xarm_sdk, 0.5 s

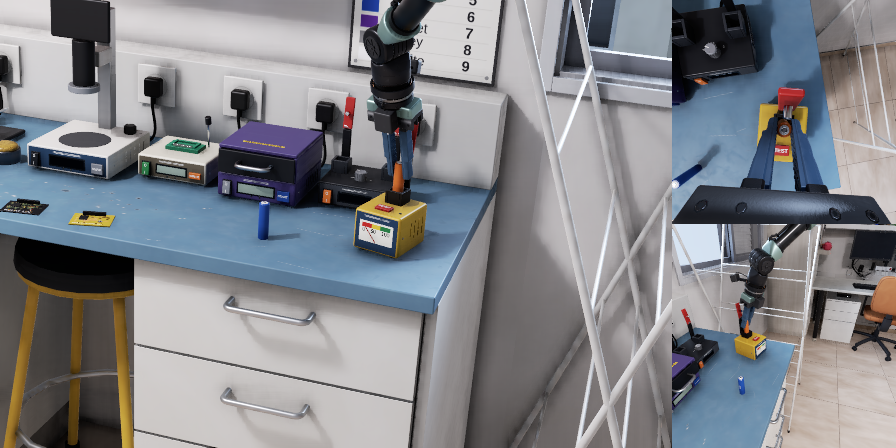R 455 231 133, 28 17 -94, 50 -86 0, 16. Camera -510 -1247 726, 46 81 -37, 88 -47 7
arm.set_servo_cartesian([455.2, 231.4, 133.0, -180.0, -19.2, 30.3])
arm.set_gripper_position(174)

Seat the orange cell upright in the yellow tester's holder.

arm.set_servo_cartesian([455.1, 231.6, 124.9, -180.0, -19.3, 30.3])
arm.set_gripper_position(429)
